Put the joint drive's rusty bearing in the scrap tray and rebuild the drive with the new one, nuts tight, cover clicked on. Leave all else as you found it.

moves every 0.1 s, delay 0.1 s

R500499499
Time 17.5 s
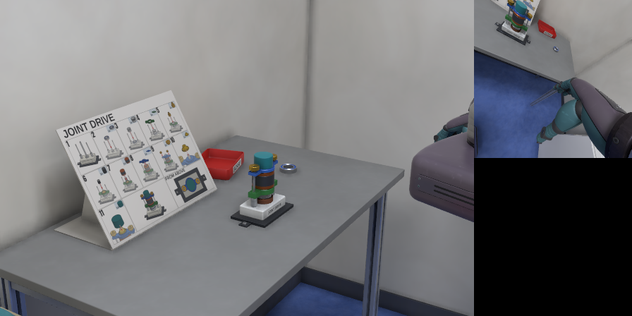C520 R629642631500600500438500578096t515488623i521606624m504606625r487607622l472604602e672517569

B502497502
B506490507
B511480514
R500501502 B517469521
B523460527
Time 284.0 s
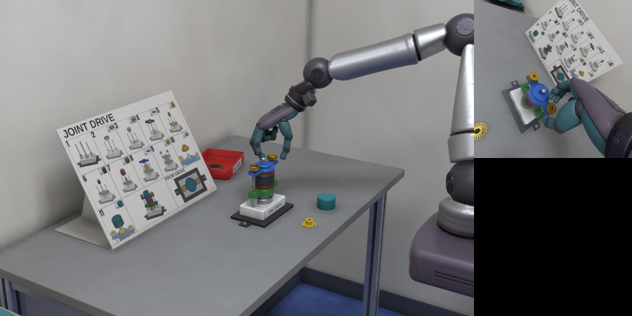C520 R522649662501600501400501497037t515521624i524573625m506572625r490540565l479539559e633573653

hold
R501499499500499500500
hold
R501500499t500511500i500489500m500488500
R501501499
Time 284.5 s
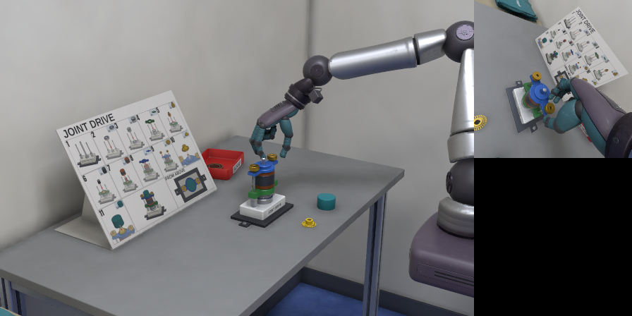C520 R522648663500600500401500488036t515521624i524572625m506572625r490540566l479539560e634577658

Rt500511500i499488500m500489500
Rt499500500i499495500m500499499
Rt500503499i499499499m500496498
Rt501512496i499496498m499492497r500500498l500501498
R501500500t502521493i499492497m499489496r500500497l501500497
Rt501515496i499494498m499491497l501501497
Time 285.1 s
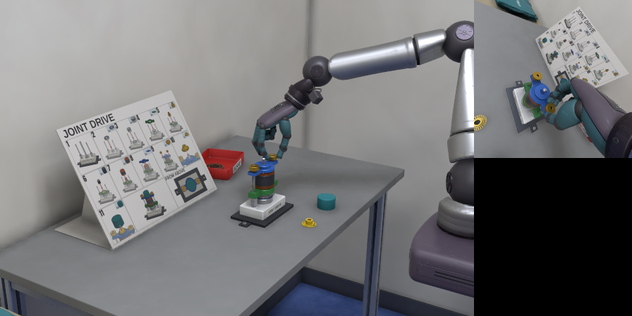C520 R522649663500600500401500487018t515530624i523562625m506563626r490541565l478539559e634577658

R501500500500508500500t501513496i499494498r500500497l501501497
R501500500500523500500r500500497
R501500499500537499500t501515495i499494498m500491496l500500498
R501501500500545499500t502517495i499493498m500490496r500501497l500500498
R501500500501542500500t504519494i499493498m500488495l500500498
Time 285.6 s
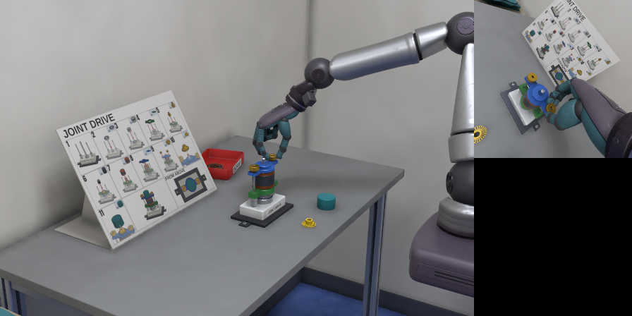C520 R522649662501600500401501513016t512531623i524560624m506564626r490540560l479540555e632570649

R501499500500489501500t507520493m499486494r500501497l500501498e506510518
Rl500501498
R502499502499472501500t511520494m499485494r500501498
R502498501
hold
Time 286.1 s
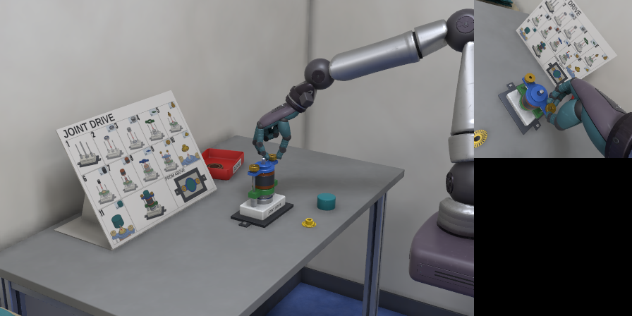C520 R522649663501600500401501512016t514531624i524560625m506563625r490542557l478541552e631568645

R501499499500503500500
R501500499500512500500
R501500499500518500500
R501499499500515500500
hold
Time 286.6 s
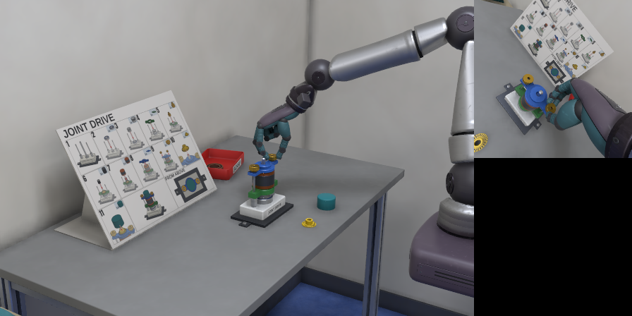C520 R522649662501600500403501523016t513531624i524560625m506563626r490542556l478541552e630566641

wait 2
Rt509520493i498493497r499501499l500501499
Rt508517495i498494498m500488495
Rt503507498i499498499m500495498r500501500
Rt500499500i500501500m500501500r501499501l500499501
Rt500497500i500503500m500503500
R501498500t501496500i500505500m500504500
R501495500t502490500i500513500m500510499r500499502l500500501
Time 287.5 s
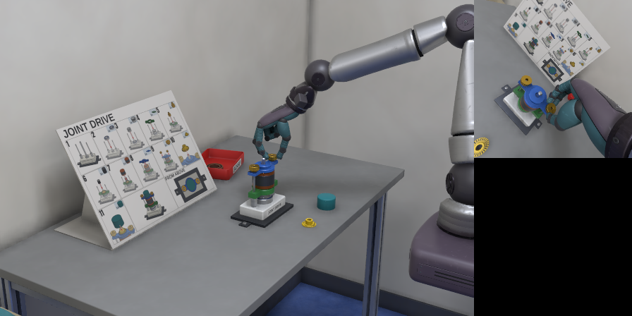C520 R522649662501600499404501527020t511529624i524561625m506566626r491542557l478541552e629564638

R501490499t502492501i500512501m500508500r500497503l501497503
R500483498500499500500t502494501i500508501m500505500r499499506l501498505
R499476496500497500500l500500504
R495476491500491500500t501500500r500500503l501500503e506504509
R491480483500483500500m500499500r500500502
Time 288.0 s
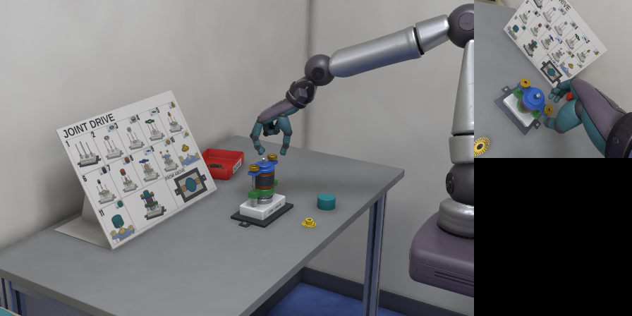C520 R522645662501600499404501526040t514520625i524574625m506574626r490540562l478539556e630564637

R486488475500475501500t501500500r500500502l500500502
R483493470500469501500r500500502l500500502
R481498468500467501500r500500502
R482501470500469501500
R484507473500473501500
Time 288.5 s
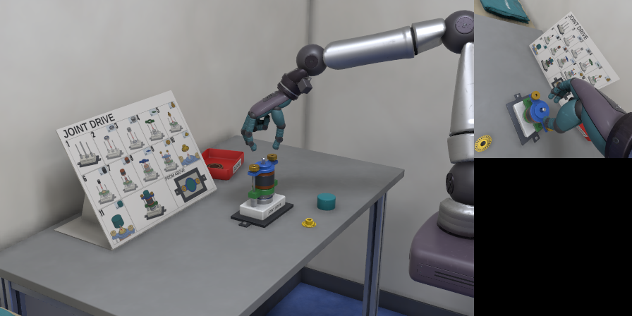C520 R516639653501600500400501493039t515520624i524574626m506573626r490540565l479539559e629570649

R488512478500478501500
R492518485500486500500
R497521492500492500500
R499519497
R501514499
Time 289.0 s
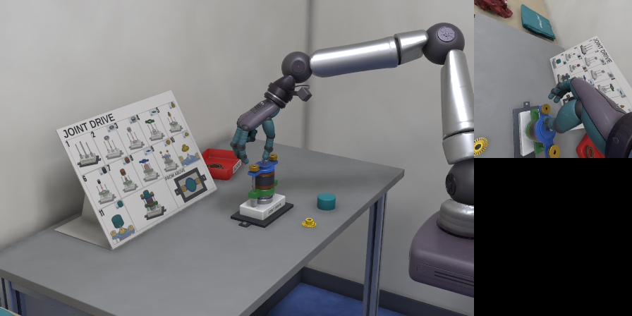C520 R510645644500600500406500465039t515520624i524574626m506573626r490540566l479539559e622578659

R501508499
hold
hold
R501500500
hold
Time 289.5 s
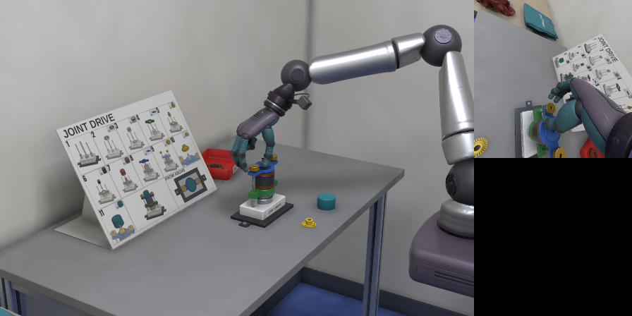C520 R510649644500600500407500464039t515520624i524574626m506573626r490540566l479539559e622579660

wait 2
Rt500504500i499496500m500496500
R501500500t500512500i499487500m500487500
Rt500512500
Rm500495500
Rt500504499i500498499m500498498r500500499
Rt501511496i499495498m500494497r500500497l500500498
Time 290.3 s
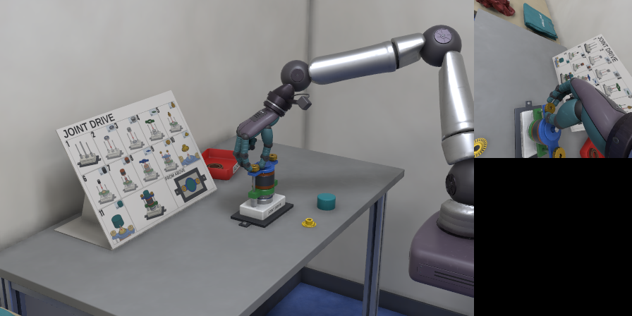C520 R510649644500600500407500464020t515529625i524564626m506564626r490540566l479539559e621580660

Rt502514495i499494497m500492496l501500497
R501499500500503500500r500500497
R501499499500515500500t501514496i499492498m500491497r500500497l501501497
R501499499500530500500r500500497
R501499499500541500500t502515495i499491498r500500497l500500498
R501500499500547500500t504518494m499490496r500501497l500500498e492457424
